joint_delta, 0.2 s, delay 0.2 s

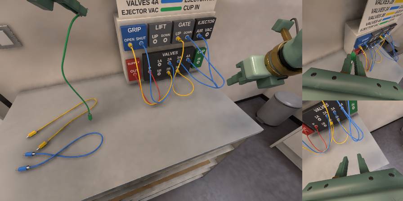R joints 107 68 -77 131 106 -101 89, 496 -266 1050, 57 6 -82, 10 -100 0, 28. L joints 95 38 -39 99 102 -113 61, 621 207 1209, 72 -30 -62, -39 -92 0, 12. Torso joints 253. Base. Head 0 46. Camera 183 0 1289, 69 0 -72, 0 -100 0

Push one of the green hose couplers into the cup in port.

R500500500500500500500500 L506475491484489506496488 B498502514 E500499
